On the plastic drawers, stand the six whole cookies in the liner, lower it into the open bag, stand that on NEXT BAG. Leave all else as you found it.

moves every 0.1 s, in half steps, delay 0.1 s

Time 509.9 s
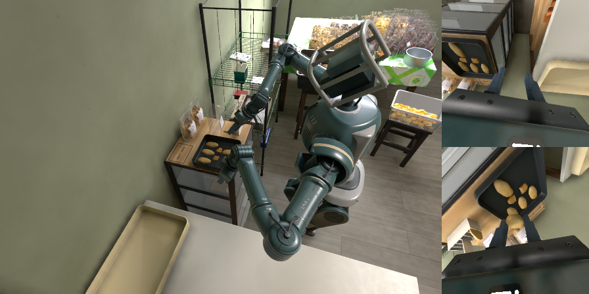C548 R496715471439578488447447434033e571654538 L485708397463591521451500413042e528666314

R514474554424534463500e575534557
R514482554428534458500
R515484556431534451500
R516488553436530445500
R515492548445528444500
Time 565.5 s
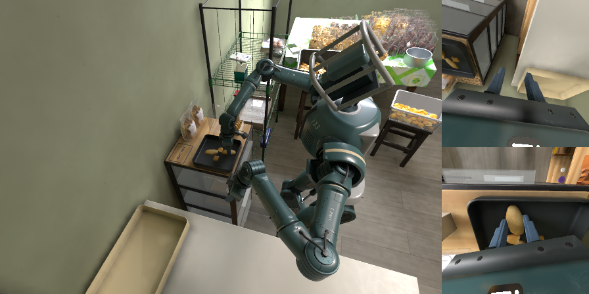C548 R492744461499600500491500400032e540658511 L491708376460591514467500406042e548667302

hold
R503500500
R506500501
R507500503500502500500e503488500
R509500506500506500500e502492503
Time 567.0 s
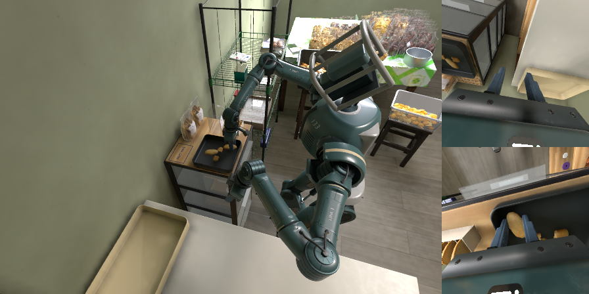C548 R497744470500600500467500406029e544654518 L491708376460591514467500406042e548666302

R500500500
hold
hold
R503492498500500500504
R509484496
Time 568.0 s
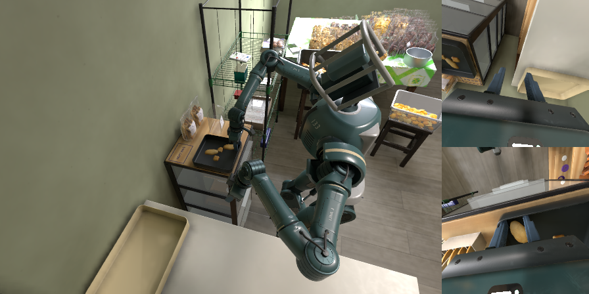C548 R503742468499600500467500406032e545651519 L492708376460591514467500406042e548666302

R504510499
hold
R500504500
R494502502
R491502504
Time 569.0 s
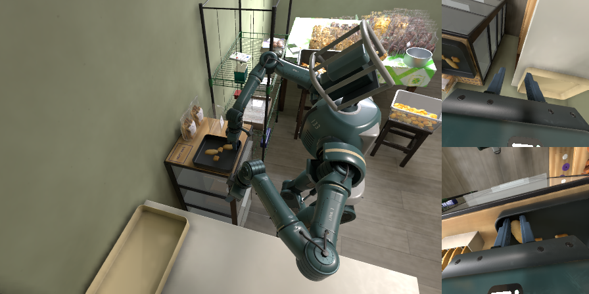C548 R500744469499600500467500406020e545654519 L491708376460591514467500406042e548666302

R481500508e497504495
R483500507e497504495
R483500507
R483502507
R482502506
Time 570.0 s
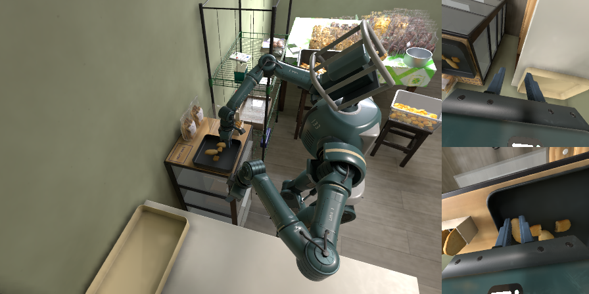C548 R491743473499600500467500406018e543656517 L492708376460591514467500406042e548666302

R483502507
R482502506
R482502506
R482502506
R482502506500500500497
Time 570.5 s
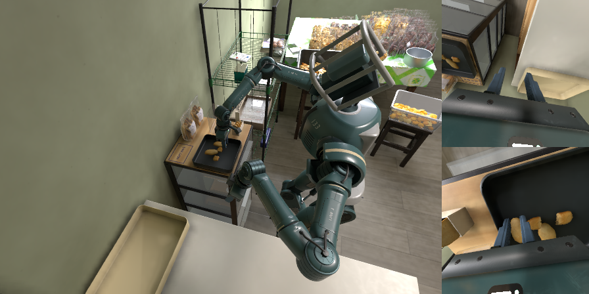C548 R487744475500600500467500406021e542658516 L492708376460591514467500406042e548666302

R482502506500500500490
R482502506500500500490
R482502506500500500497
R482502506500500500490
R484502504
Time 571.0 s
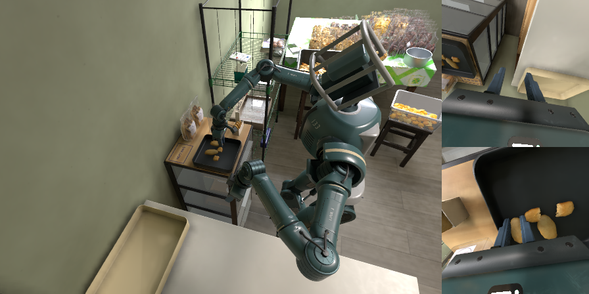C548 R482744476500600500467500406020e541660514 L492708376460591514467500406042e548666302

R483504507
R480508507500500500507
R480508507
R484506504
R488502504
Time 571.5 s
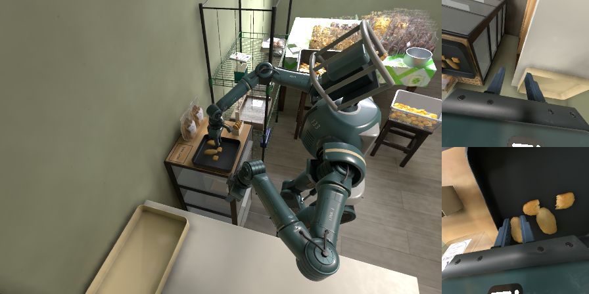C548 R477744478500600500467500406020e539662512 L492708376460591514467500406042e548667302

hold
R497502500
R500494500
R502486499
R503472493501500502500
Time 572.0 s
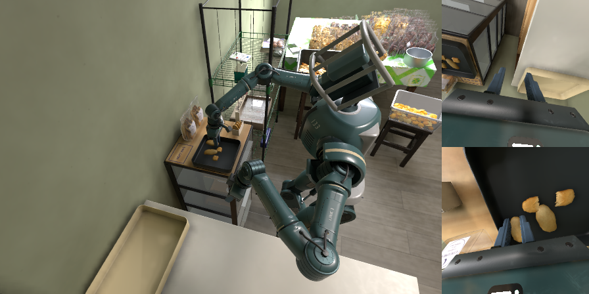C548 R476743478500600500467500406020e539663511 L491708376460591514467500406042e548667302

R500464486501500504524
R489464471503500508500
R480470458503500510500e494474467
R477472450504500512500e491478460
R475472451505500514500
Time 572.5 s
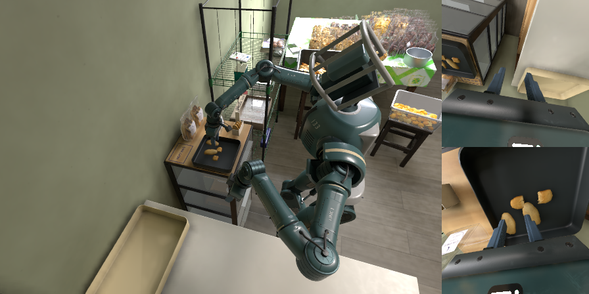C548 R474734471493600502467500406043e539657508 L491708376460591514467500406042e548667302

R480478462503500510500
R487486475503500508500
R493492487
hold
hold
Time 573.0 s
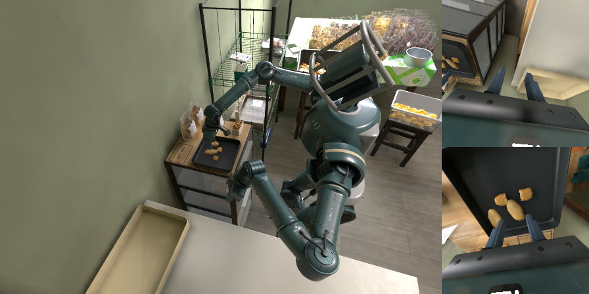C548 R470730463486599505467500406044e537655500 L491708376460591514467500406042e548667302

R500502500
hold
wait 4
R498510501499490496497
R498520501497476490497
R497530502497466485500
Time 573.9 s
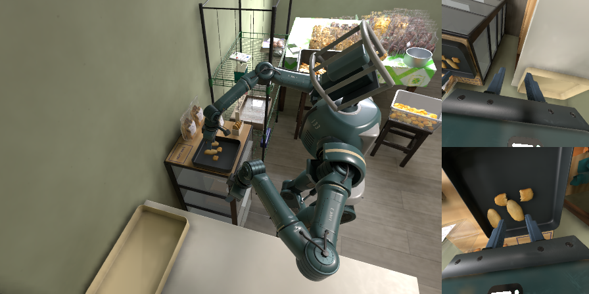C548 R469732463489599504472500404041e537656500 L492708376460591514467500406042e548667302

R496536501497462485500
R497538500498468487500
R498536501499478491500
R500534500499488496500
R500530500
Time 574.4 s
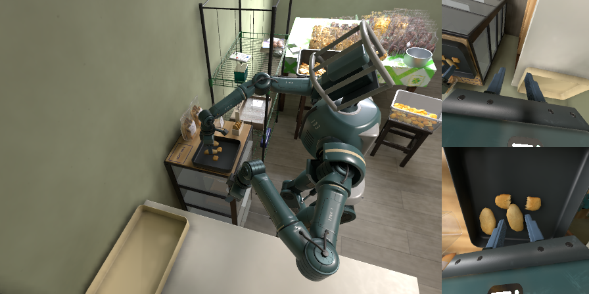C548 R469741464500600500499500400041e534666496 L491708376460591514467500406042e548667302

R500516500
R500506500
hold
hold
R500500500500500500497
hold
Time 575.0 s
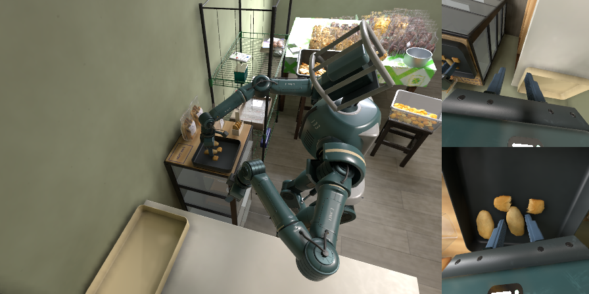C548 R469744464500600500499500400041e534669495 L491708376460591514467500406042e548667302

hold
R500498500500500500497
hold
R500500500500500500497
hold
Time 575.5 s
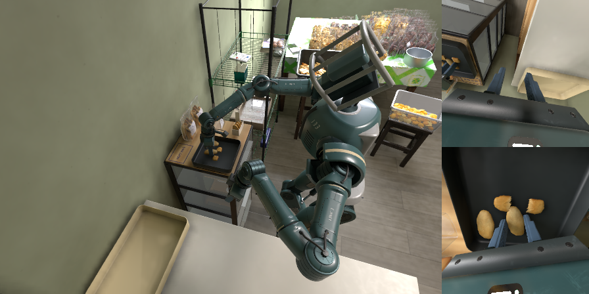C548 R469744464500600500499500400032e534669495 L491708376460591514467500406042e548667302

R500500500500500500497
R499500498
R494500499500502500500
R490500500500506500500
R483500500500510500500
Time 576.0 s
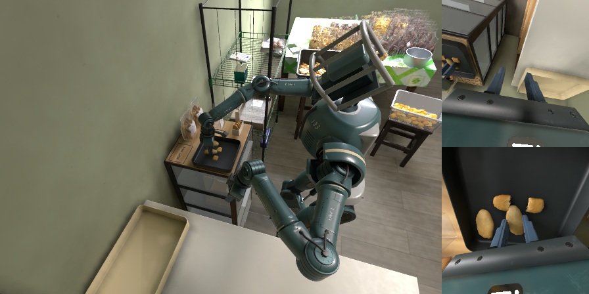C548 R468744464500600500498500400029e534669495 L491708376460591514467500406042e548667302

R481500504500514500500
R489500508500524500500
R496500515500534500500
R501500519500536500500
R503502515500532500500
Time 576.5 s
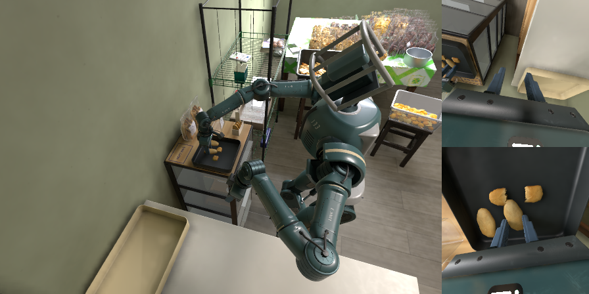C548 R465744466500600500477500403029e534671491 L491708376460591514467500406042e548667302

R501502509500520500500
hold
R501500502
hold
hold
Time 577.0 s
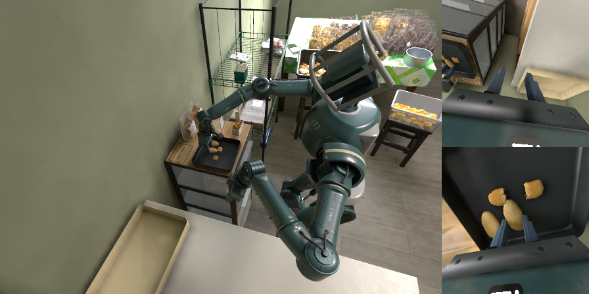C548 R466744468500600500465500406029e534671494 L491708376460591514467500406042e548667302

hold
R500500500500500500507
hold
hold
hold
R500496500
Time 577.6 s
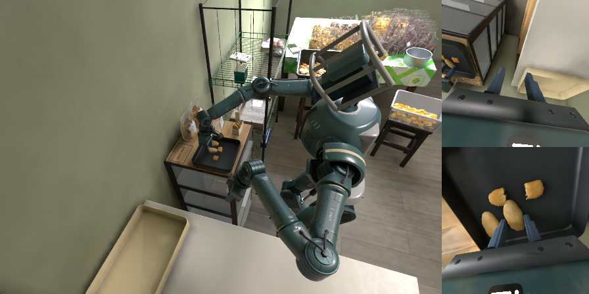C548 R466744468500600500466500406036e534671494 L491708376460591514467500406042e548667302

R500488500
R500478503500500503540
R501470504502500506540
R501466509505498514540
R503468515509498523540e516438543
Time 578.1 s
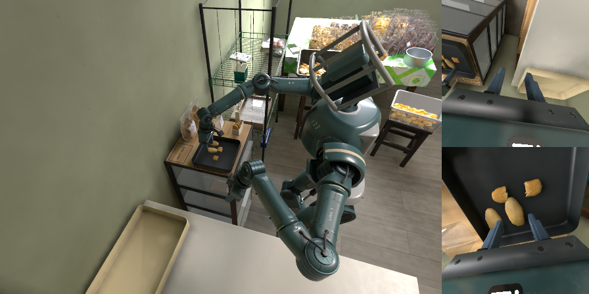C548 R466739468496600501466499406058e534667496 L491708376460591514467500406042e548667302

R505470521511500529535e522434548
R506470523511500532500e524438544
R505474521508498529500
R503478515507498520500
R503488508504500512500
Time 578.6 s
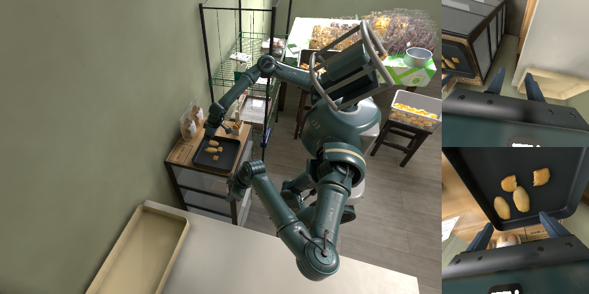C548 R467731473471595509467499406098e540652507 L492708376460591514467500406042e548666302

hold
hold
hold
hold
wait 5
R496508481499498496486
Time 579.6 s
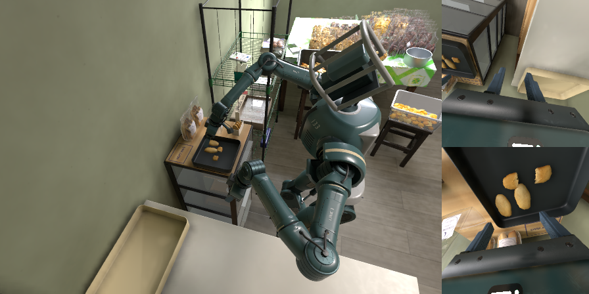C548 R467730474468594511467499406098e541649509 L491708376460591514467500406042e548666302

R489516461497498490500
R482526441496500484500
R479532434496500481500
R483532438496498484500
R488528452496498488500
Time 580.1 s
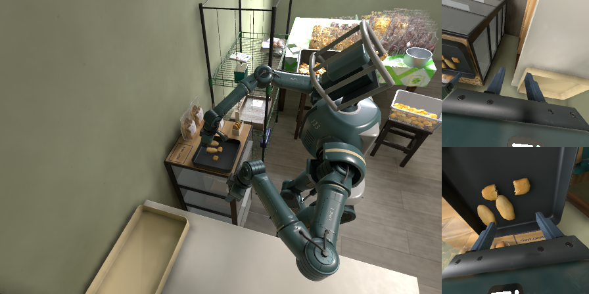C548 R463736461480598508468501405084e536658498 L491708376460591514467500406042e548666302

R493524473498500494500
R496520488499500498500
R499512498
hold
hold
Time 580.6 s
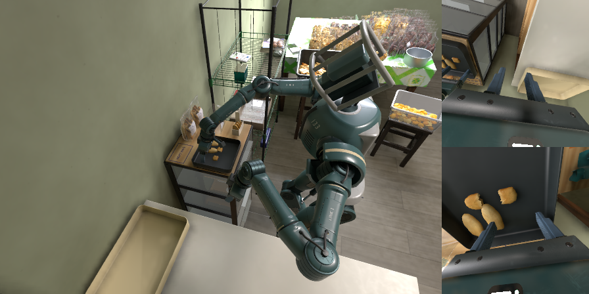C548 R462741456484598506468500405084e534666489 L491708376460591514467500406042e548666302

hold
R500504500
R500508500
R500508500
hold
hold
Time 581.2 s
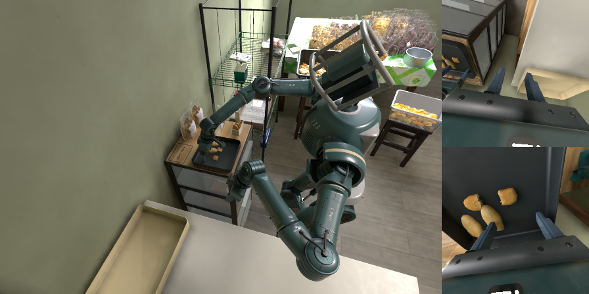C548 R462742456483598506468500405084e533666489 L492708376460591514467500406042e548666302

R496502501
R491502501
R490502503
R488502504
R487502502
R487502502
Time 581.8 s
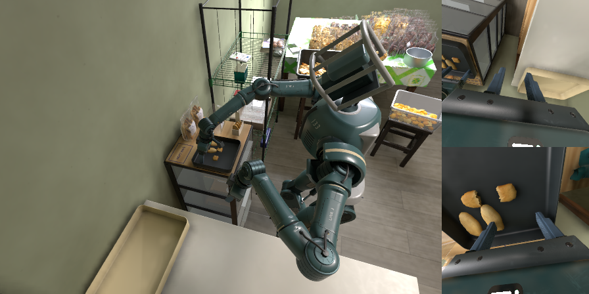C548 R460742457484598506468501405084e533668487 L492708376460591514467500406042e548666302

hold
R498500501
R500492500
R500482500
R503472508500500503500
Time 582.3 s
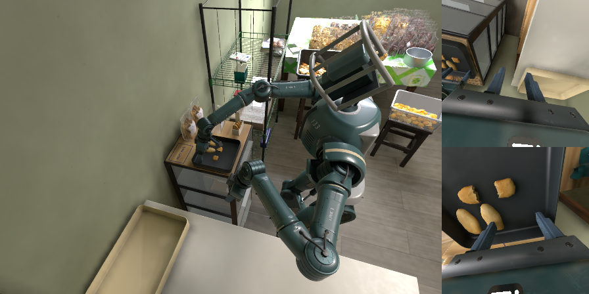C548 R459741457484598506468501405084e533669486 L491708376460591514467500406042e548666302

R508466519501500504514
R517468537504500509500
R525474551505500514500e520440572
R531476557504500516500e525436573
R528478553503500515500
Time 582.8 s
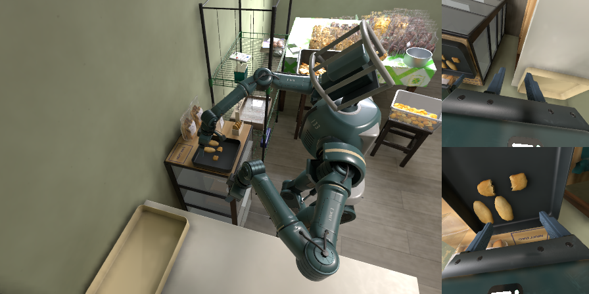C548 R462734464477597508468501405098e536658497 L491708376460591514467500406042e548667302

R522484541503500510500
R515490528503500508500
R508494514
hold
R500500500
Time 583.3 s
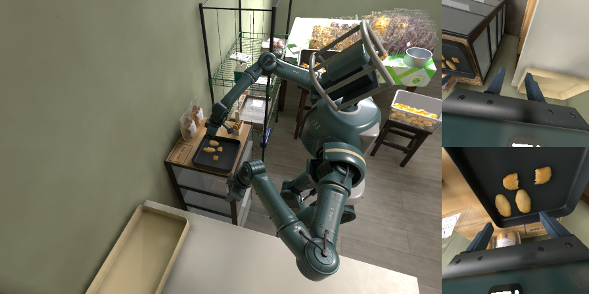C548 R467730474467594511468500405098e541649509 L491708376460591514467500406042e548666302

hold
hold
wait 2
R499506498497500490493
R499514498495500479500
R499520498491500470500
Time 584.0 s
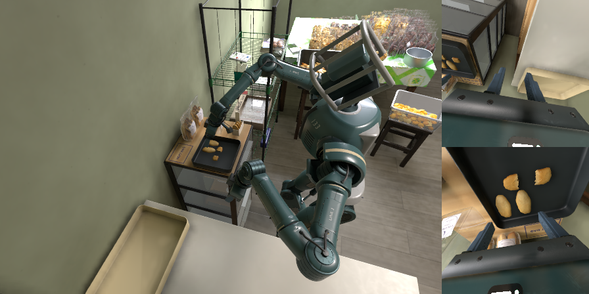C548 R467730474473596510468501405091e541650508 L492708376460591514467500406042e548666302

R499524498489500464500
R500524497488498467500
R500526497491498474500
R500528500495500486500
R500534500
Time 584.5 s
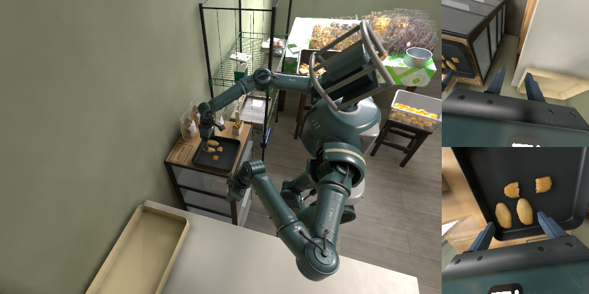C548 R467737473500600500469500405091e536663501 L491708376460591514467500406042e548666302

R500532500
R500530500
R500516500
R500506500
hold
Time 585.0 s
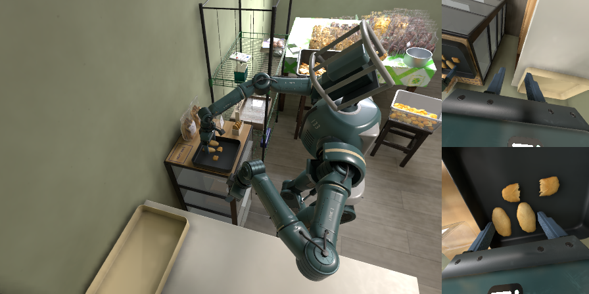C548 R467744473500600500469500405091e535668499 L491708376460591514467500406042e548666302

hold
R499500498500500500486
R498502497
R498502494
R498500494501500502500
R498498497504500512500
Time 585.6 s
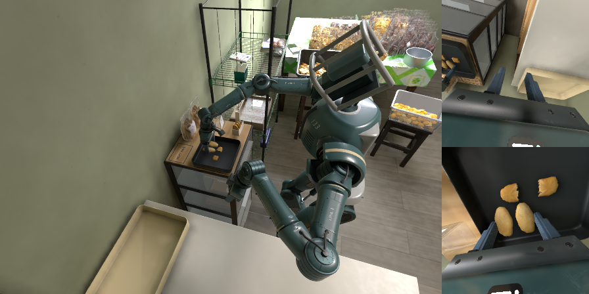C548 R467744472500600500469500405077e535669498 L491708376460591514467500406042e548666302

R497496500507500524500
R495494503511500536500
R495496503515500548500
R498496504517500554500e515454528
R498496501518500556500e512478523
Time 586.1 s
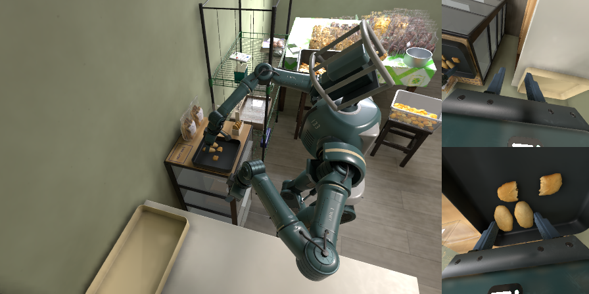C548 R466743473469594511469501405077e537659505 L491708376460591514467500406042e548666302

R497496500515500551500e506496515
R497498500512500541500e501508509
R497498500506500523500
R499500498501500509460
R498500501500500503460e501508509
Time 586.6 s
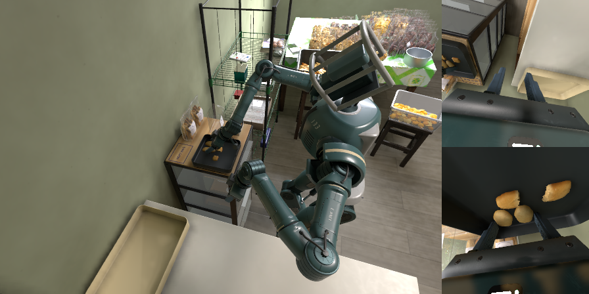C548 R465742473439577520469500405077e539657509 L491708376460591514467500406042e548667302

R501500504500500500460e502514513
R501500504500500500468e502514513
Re501512509
R501502504
hold
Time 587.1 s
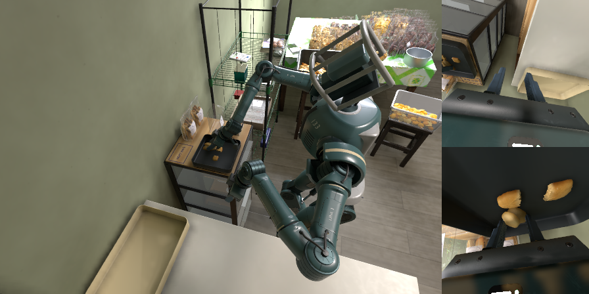C548 R466742473439576520469500405037e540660511 L492708376460591514467500406042e548666302

hold
hold
R500498500500500500497
R500498500500500500496
R500500500
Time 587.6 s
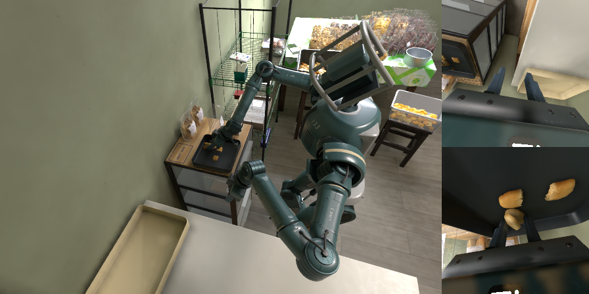C548 R466742474439576520469500405032e540660512 L491708376460591514467500406042e548667302

R500502500500500500497
hold
R500502500500500500497
R500500500
R500500500
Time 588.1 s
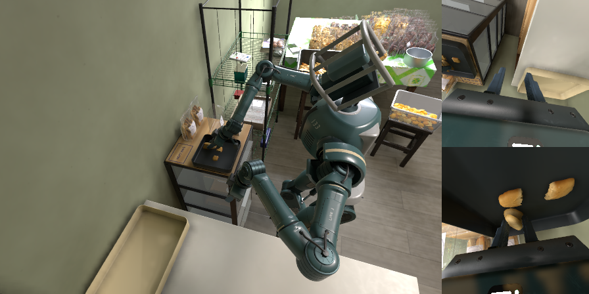C548 R466742474438576520469500405027e540660512 L492708376460591514467500406042e548667302

hold
R500498500
R500496500
hold
R502498499500500500512
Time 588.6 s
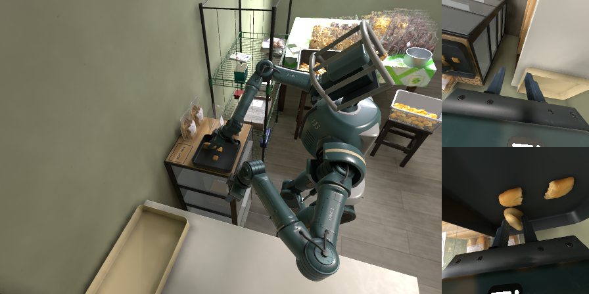C548 R466741474439576520469500405026e540660512 L491708376460591514467500406042e548667302

R503500498
R508502497
R512504496
R512504499
hold
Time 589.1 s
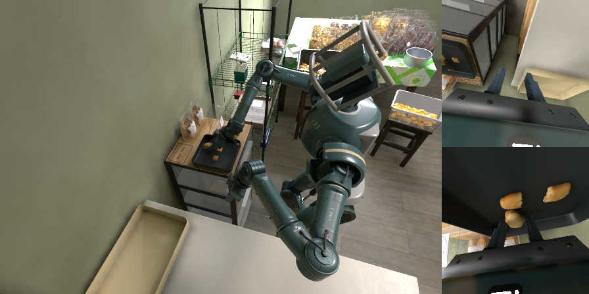C548 R468742473439576520469500405038e540660512 L491708376460591514467500406042e548667302

R502500499500500500497
R500500500500500500496
hold
R500500500500500500497
hold
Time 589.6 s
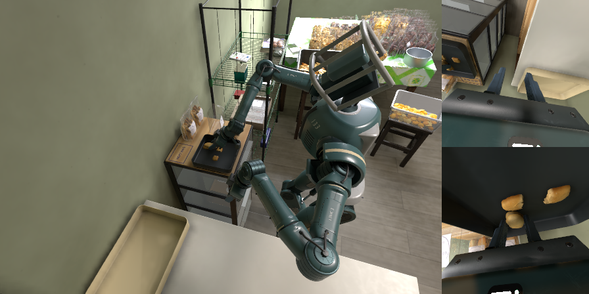C548 R468742473438576520469500405033e540660512 L491708376460591514467500406042e548667302

hold
R502500499
R504498499
R506490498
R504476499
R502466499
R500460500
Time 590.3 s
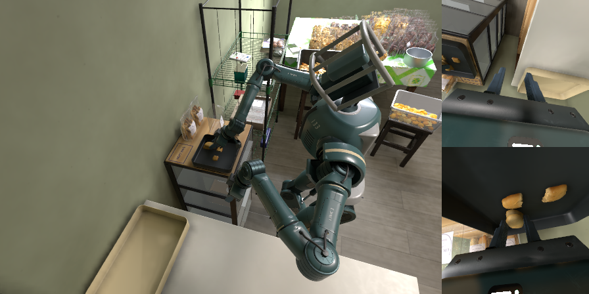C548 R469740473439576520469500405033e541658513 L491708376460591514467500406042e548667302

R500468500
R500482500
hold
hold
hold
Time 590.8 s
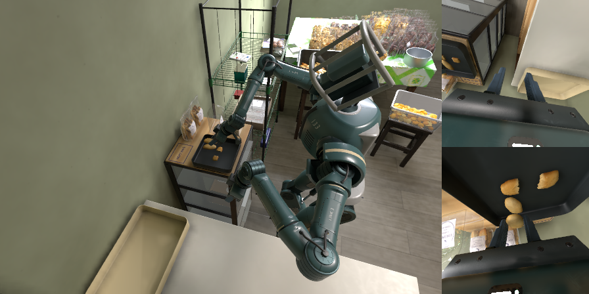C548 R469733472439576520469500405033e542654514 L491708376460591514467500406042e548667302

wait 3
R501484502
R506462505496502501500
R515440514487506502500
R525428524479510505500
R532414534470514507500
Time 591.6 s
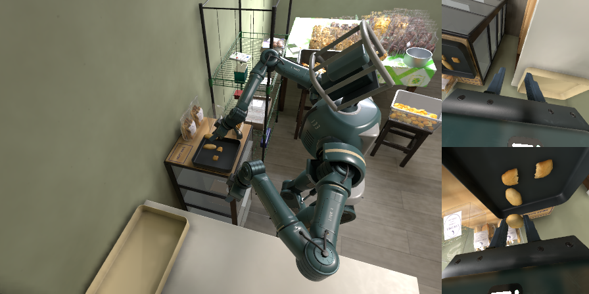C548 R471724474438577517467493406033e545650518 L491708376460591514467500406042e548667302

R542408541459518505500
R553414553446522500500
R564428565437526494500
R570444570427530488500
R574458572420534481500
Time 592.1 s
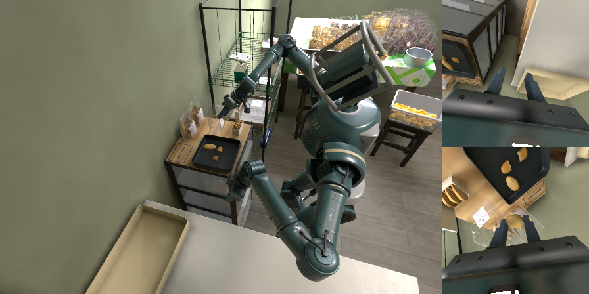C548 R486702488438578493449454427033e568646542 L491708376460591514467500406042e548667302

R571478568420536474500e618550565
R563496563421536465500e601550545
R550516553427536456500e569546527
R539534544431536449500e540540515
R529550531438532441500e509530506
